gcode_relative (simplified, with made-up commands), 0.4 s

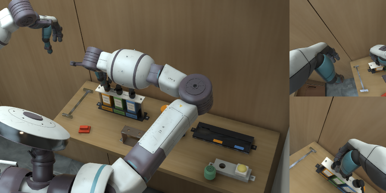R 754 -23 167, 0 1 -100, 100 -7 0, 13, tips 17 40 152, 34 71 154, 9 75 155. L 741 178 375, 0 0 -100, -100 0 0, 64, tips 21 -16 153, 34 -100 155, 9 -100 155. Camera -487 -535 1301, 70 19 -68, 20 -98 -7

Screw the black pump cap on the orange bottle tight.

T1 G91 G1 X0.0 Y0.3 Z0.0 A0.0 B0.0 C-0.2 S17.1
T1 M100 (thumb) -8.5 -17.1 4.1
T1 M100 (index) 2.0 6.9 1.7
T1 M100 (middle) 0.6 11.2 4.1
T2 G91 G1 X0.0 Y0.3 Z0.0 A0.0 B0.0 C0.0 S64.3
